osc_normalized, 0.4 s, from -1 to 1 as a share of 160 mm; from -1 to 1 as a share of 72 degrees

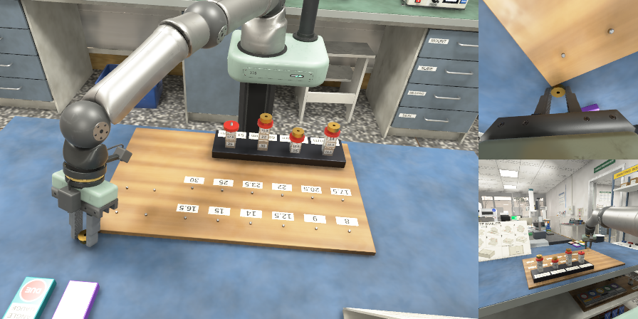R 782 -320 16, 29 -12 -95, 39 92 0, 27. Base. Camera 1186 -27 579, -76 -2 -65, -6 100 5

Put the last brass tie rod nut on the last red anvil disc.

[-0.097, 0.088, 0.170, 0.000, 0.000, 0.014, 0.97, 0.000, 0.000, 0.000]
